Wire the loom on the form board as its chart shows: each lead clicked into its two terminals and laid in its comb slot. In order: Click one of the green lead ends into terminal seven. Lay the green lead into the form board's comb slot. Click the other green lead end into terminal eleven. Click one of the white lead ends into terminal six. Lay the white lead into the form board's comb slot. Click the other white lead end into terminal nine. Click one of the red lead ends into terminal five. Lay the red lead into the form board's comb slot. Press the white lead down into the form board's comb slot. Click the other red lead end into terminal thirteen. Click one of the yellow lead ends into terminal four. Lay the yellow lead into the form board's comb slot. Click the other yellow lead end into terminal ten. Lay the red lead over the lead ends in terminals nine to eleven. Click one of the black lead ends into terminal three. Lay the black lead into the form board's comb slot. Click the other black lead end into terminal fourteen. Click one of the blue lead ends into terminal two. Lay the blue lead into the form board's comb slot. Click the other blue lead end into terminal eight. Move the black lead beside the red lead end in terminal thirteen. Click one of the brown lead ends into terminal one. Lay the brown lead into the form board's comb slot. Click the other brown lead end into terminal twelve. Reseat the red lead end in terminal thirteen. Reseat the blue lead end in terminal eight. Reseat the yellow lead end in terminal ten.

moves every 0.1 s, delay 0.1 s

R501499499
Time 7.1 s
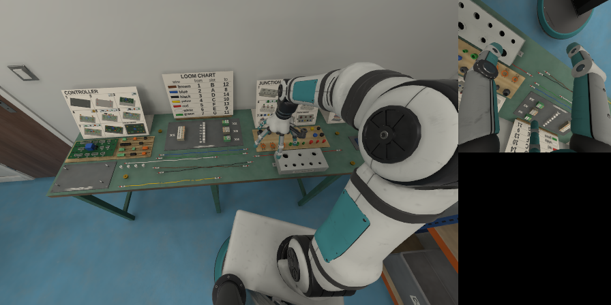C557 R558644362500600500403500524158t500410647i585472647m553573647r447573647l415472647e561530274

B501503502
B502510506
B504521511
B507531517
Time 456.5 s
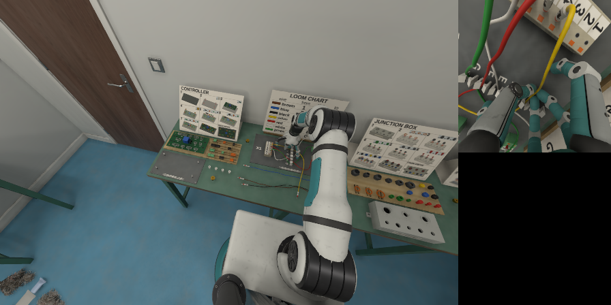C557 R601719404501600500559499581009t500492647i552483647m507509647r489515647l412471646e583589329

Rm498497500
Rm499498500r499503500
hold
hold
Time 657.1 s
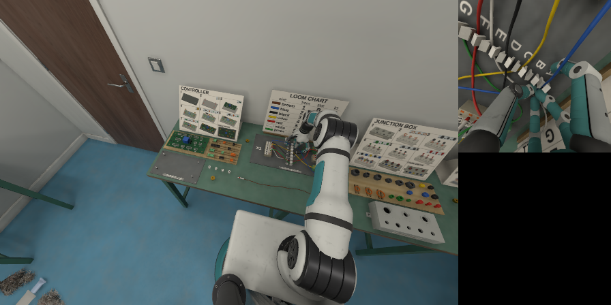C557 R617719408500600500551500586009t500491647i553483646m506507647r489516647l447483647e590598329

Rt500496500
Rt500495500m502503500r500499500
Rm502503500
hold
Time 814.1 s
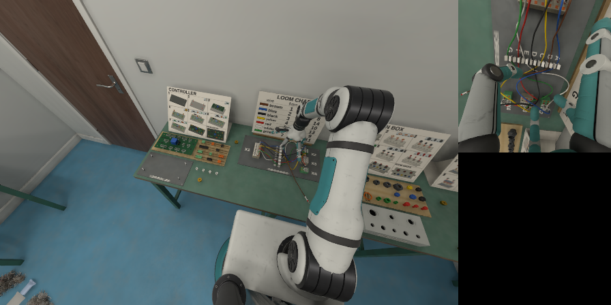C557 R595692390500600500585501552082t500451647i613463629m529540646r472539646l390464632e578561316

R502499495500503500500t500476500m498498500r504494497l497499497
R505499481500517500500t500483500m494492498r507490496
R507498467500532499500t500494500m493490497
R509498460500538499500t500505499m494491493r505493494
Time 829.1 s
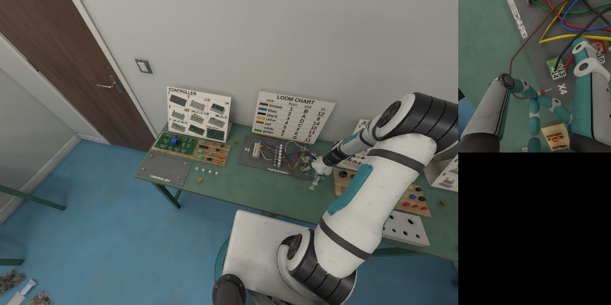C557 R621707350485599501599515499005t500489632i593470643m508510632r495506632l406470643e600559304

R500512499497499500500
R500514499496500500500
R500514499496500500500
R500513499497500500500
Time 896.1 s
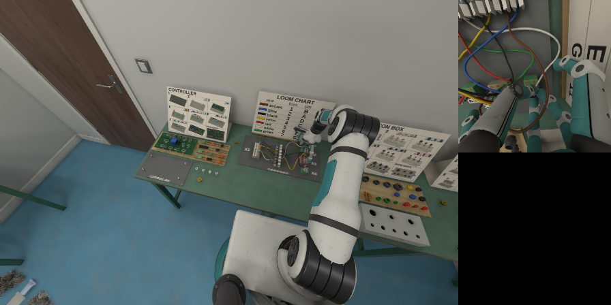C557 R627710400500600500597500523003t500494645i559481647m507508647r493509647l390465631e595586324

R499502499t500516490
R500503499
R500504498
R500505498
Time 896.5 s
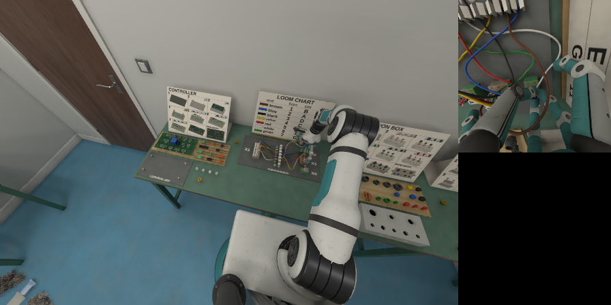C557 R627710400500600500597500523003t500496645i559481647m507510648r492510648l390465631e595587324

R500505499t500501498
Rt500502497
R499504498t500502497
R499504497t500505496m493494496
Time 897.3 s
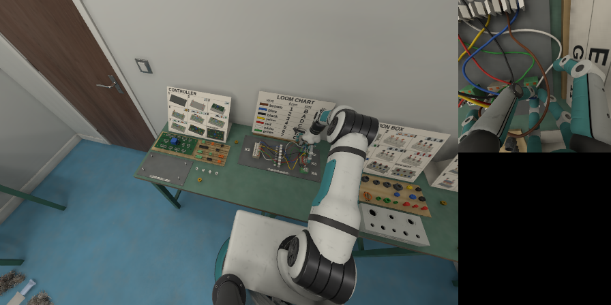C557 R627711400500600500597500523003t500496645i559481647m507509648r492510647l390465631e595587324

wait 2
R500502499
R500501499
R500499499
R500498498
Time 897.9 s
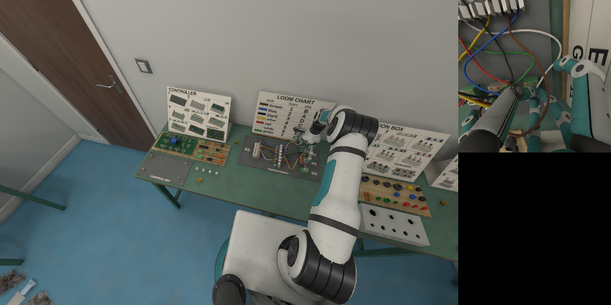C557 R626710400500600500597500523003t500496645i559481647m507509648r492510648l390465631e595587324

R501497498
R501496499
hold
R500497499
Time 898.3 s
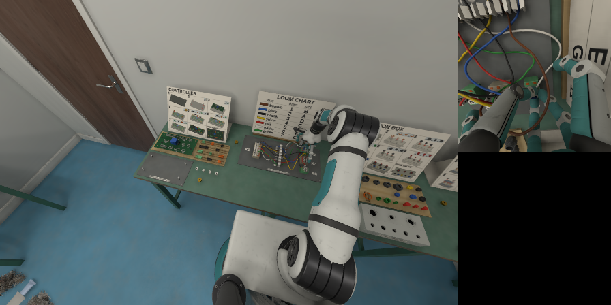C557 R626710400500600499597500523004t500496645i559481647m507510648r492510648l390465631e595587324

hold
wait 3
R501496499
hold
R501496499
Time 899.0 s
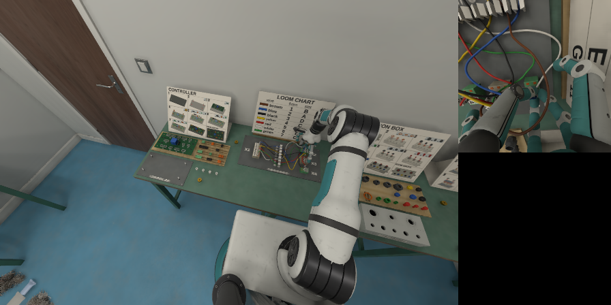C557 R626710400500600500597500523004t500496645i559481647m507510648r492511648l390465631e595586324

hold
hold
R500495499
hold
hold
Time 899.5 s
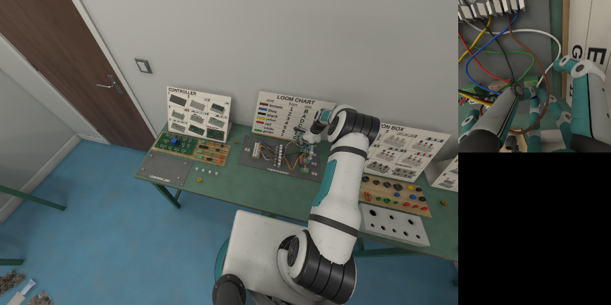C557 R626710400500600500597500523004t500495645i559481647m507510648r492511648l390465631e595586324

R501496499
R500496499
hold
R500496498
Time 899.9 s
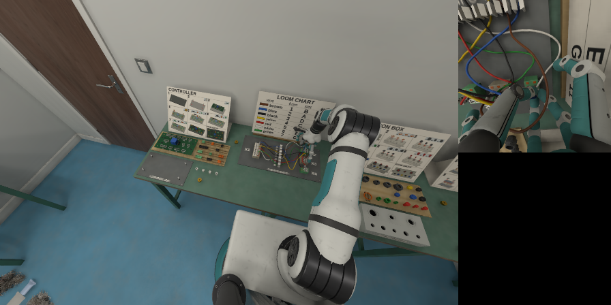C557 R626709400500600500597500523004t500495645i559481647m507510648r492511648l390465631e594586324

hold
R501497498
hold
hold
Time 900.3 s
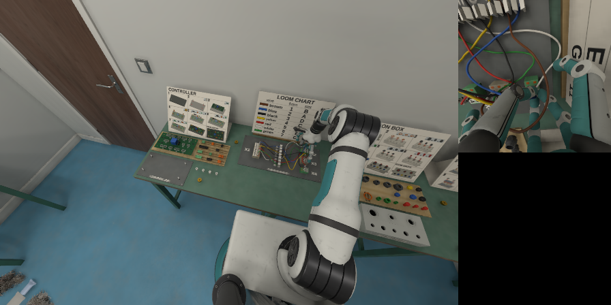C557 R626709399500600500597500523004t500496645i559481647m507510648r492511648l390465631e595586323

hold
hold
R500495499
R500494499
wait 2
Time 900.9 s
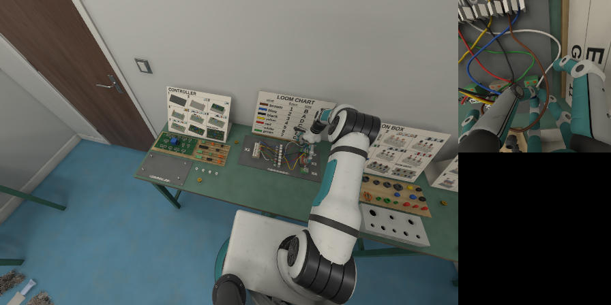C557 R626709399500600500597500523004t500495645i559481647m507510648r492511648l390465631e594586323

hold
R501494499
R501492499
R500491498
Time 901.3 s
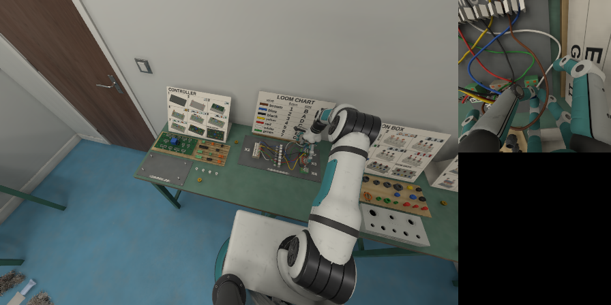C557 R627708400500600500597500523003t500496645i559481647m507509648r492511648l390465631e594585323

R500492498501499500500
R500493499
R500495499
hold
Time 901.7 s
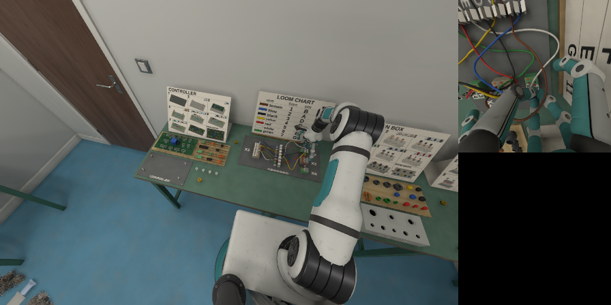C557 R627705400500600501597500524003t500496645i559481647m507509648r492511648l390465631e594583323

R500499499
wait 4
R500500498
hold
R500500499
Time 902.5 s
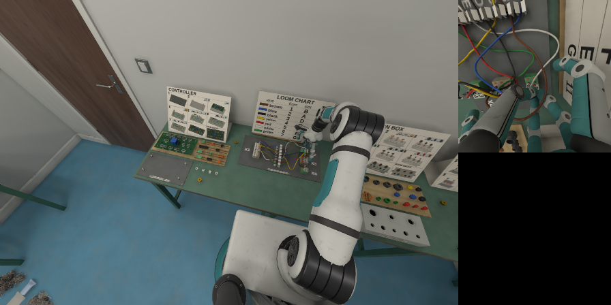C557 R627706400500600500597500524003t500496645i559481647m507509648r492511648l390465631e594583323

hold
hold
R500498499
R500497499
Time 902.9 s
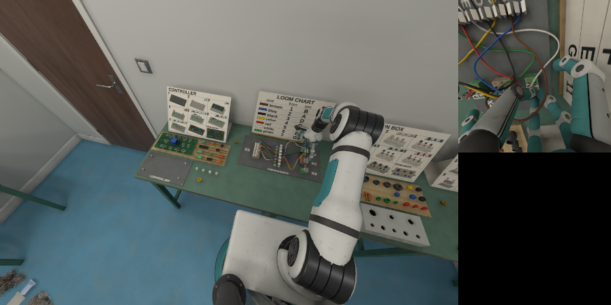C557 R627706400500600500597500524003t500496645i559481647m507509648r492511648l390465631e594583323

R500497500
R501498501
hold
hold
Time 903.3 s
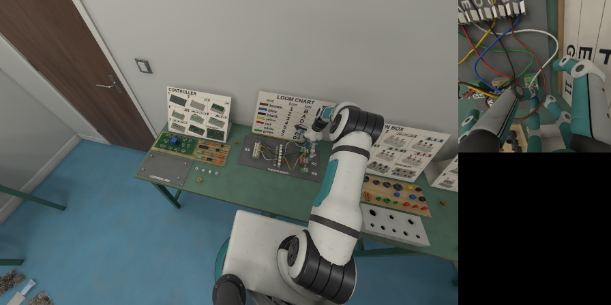C557 R627705400500600500597500524003t500496645i559481647m507509648r492511648l390465631e594583323

hold
R500497498
R500496498
hold
R501498498
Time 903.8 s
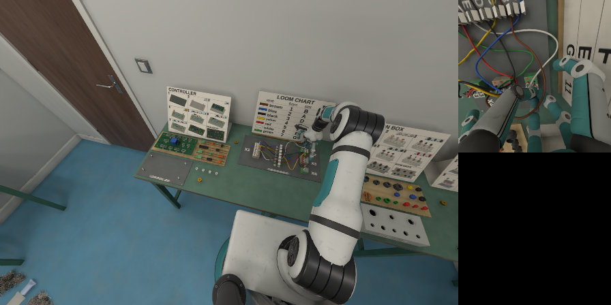C557 R627704400500600500597500524003t500496645i559481647m507509648r492511648l390465631e594583323

R501500499
R500502499
R500503499
R500502499
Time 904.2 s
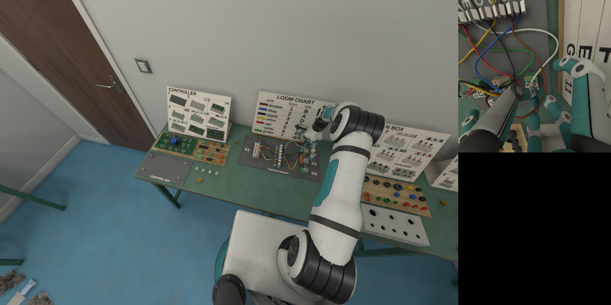C557 R627705400500600500597500524003t500496645i559481647m507509648r492511648l390465631e594583323

R500502499
R500502498
R500502498
hold
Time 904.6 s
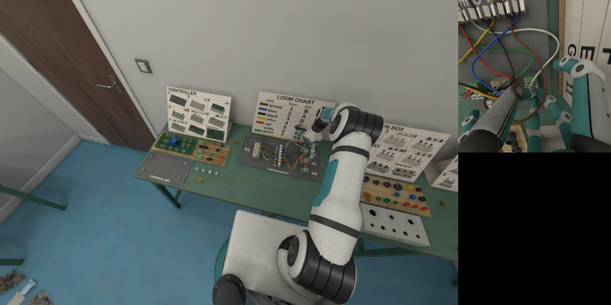C557 R627706400500600501597500524003t500496645i559481647m507509648r492511648l390465631e595584323

R500501499
hold
hold
hold
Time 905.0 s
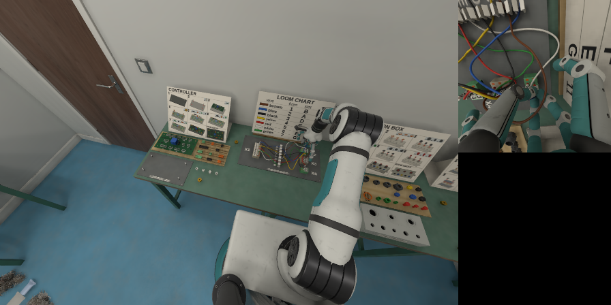C557 R627707400500600500597500524003t500496645i559481647m507509648r492511648l390465631e595584323

R499501498
hold
R498502498
R498503497
R499503498
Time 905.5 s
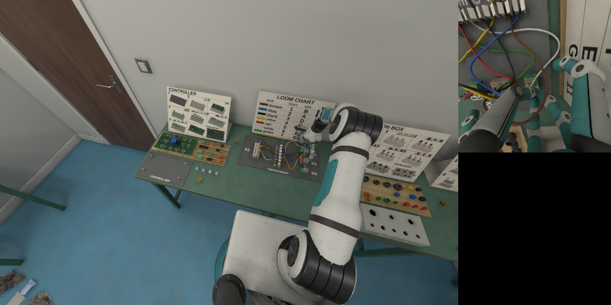C557 R627707400500600501597500524003t500496645i559481647m507509647r492511648l390465631e594584323

R500503498
R500504498
R499505498
R500505499
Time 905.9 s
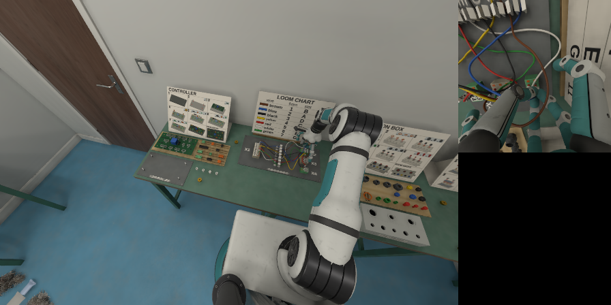C557 R627708400500600501597500524003t500497644i559481647m507509647r492511648l390465631e594585324

R500506499
R500506498
R499505497
R499504497
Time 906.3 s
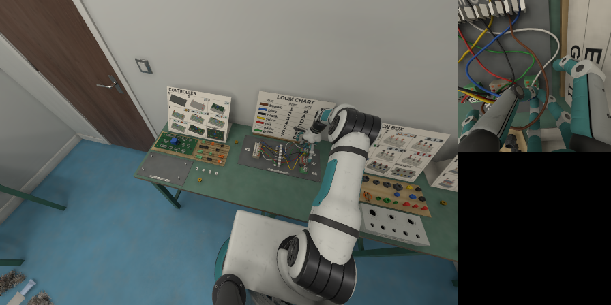C557 R627709400500600501597500524003t500497644i559481647m507509647r492511648l390465631e595585324

R499504498
R500504498
R501504498
hold
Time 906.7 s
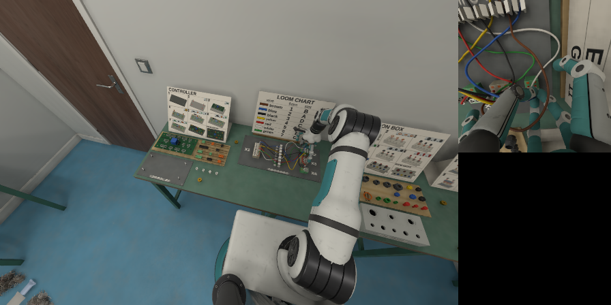C557 R627709400500600501597500524003t500497644i559481647m507509647r492511648l390465631e595586324

R500504498
hold
hold
R499505497
hold
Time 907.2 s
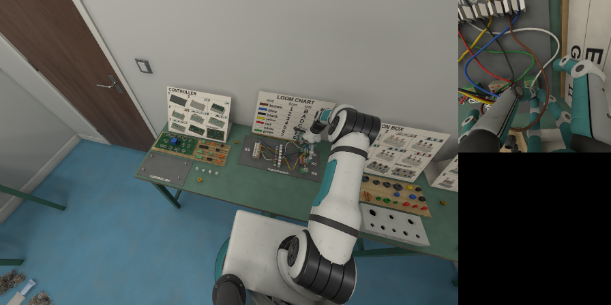C557 R627709400500600501597500524003t500497644i559481647m507509647r492511648l390465631e595586324

R498505497
R499505496
R499506497
hold
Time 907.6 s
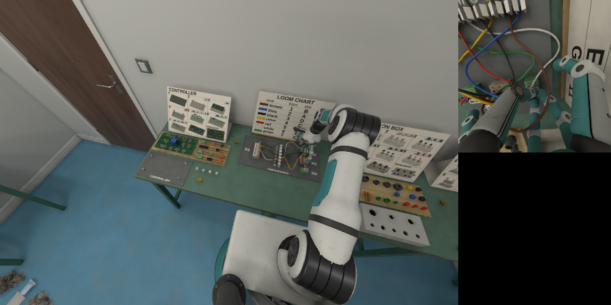C557 R626709400500600501597499524003t500497644i559481647m507509648r492512648l390465631e595585324

hold
R500505497
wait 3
R500503497
R500501498
R500500498
R500498498
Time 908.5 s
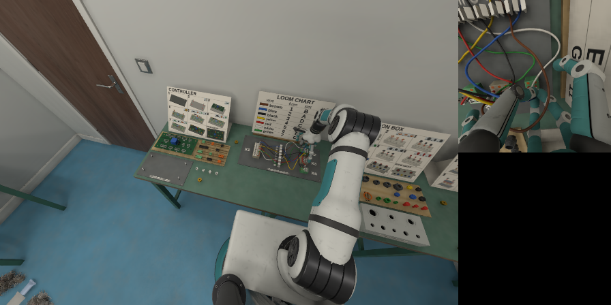C557 R626709400500600501597500524003t500497644i559481647m507509648r492512648l390465631e594585324

hold
hold
Rt500492502m504505500r496505500
Rt500489502
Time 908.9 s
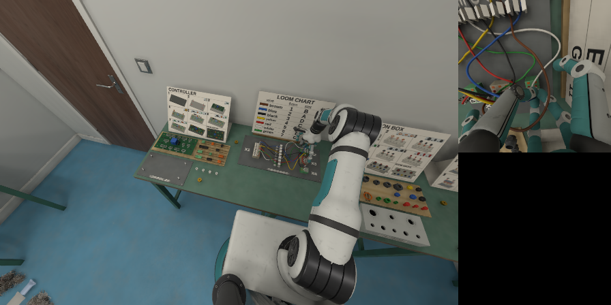C557 R626709399500600500597500524005t500496644i559481647m508510648r491513648l390465631e594585323

Rt500491500m504505500r496505500
Rt500493502m503505500r496505500
Rt500497502m503505500r498502499
Rt500499503
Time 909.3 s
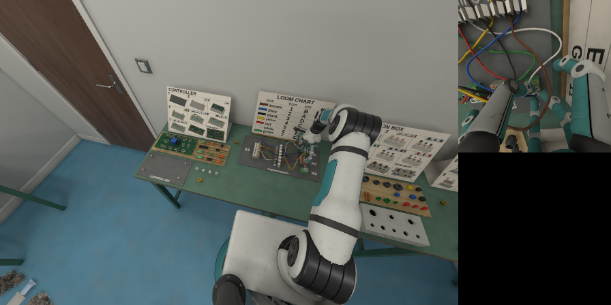C557 R626709399500600500597500524020t500488645i559481647m512516647r487518647l390465631e594585323

hold
Rm500501499
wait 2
R500502499
R500504499
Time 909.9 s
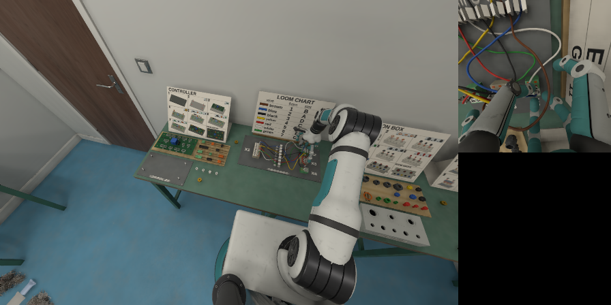C557 R626709400500600500597500524021t500489646i559481647m513518646r487518647l390465631e594585324

R500504499
R500504499
hold
hold
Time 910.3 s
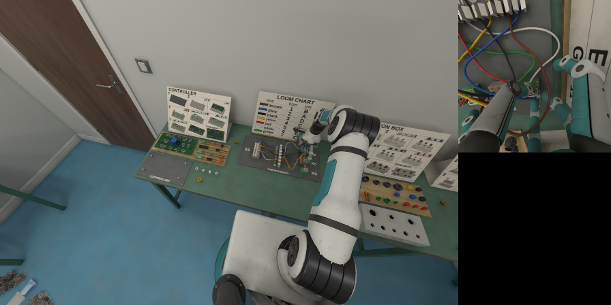C557 R626711400500600500597500524021t500489646i559481647m513518646r487518647l390465631e595586324

Rt500499500
hold
Rt500508497m496495500r504495500
hold
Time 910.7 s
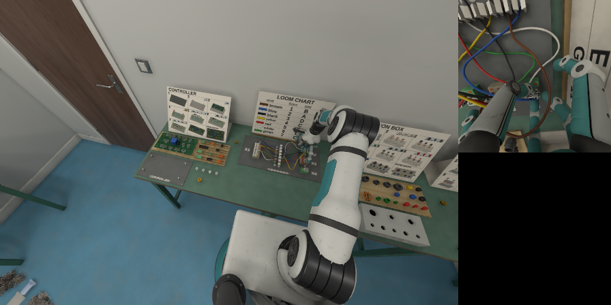C557 R626711400500600500597500524018t500491645i559481647m512517646r487517647l390465631e595586324

Rm496495500r504495500
Rt500503499m497495500r504494499
R501499498t500503499m496494499r505493498
Rt500504498m495493497r505493497
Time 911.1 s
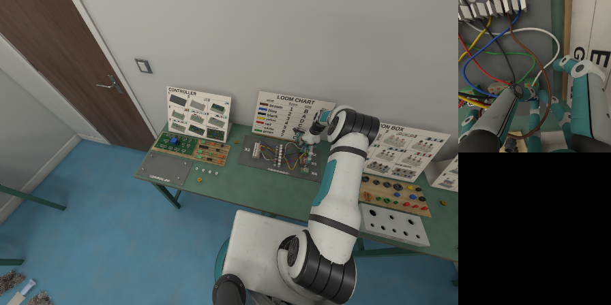C557 R626711399500600500597500524006t500496644i559481647m508511647r491512648l390465631e595586324

Rt500504498m494492496r506492496
Rt500505498m494492496r506492496
hold
Rt500506497m494494496
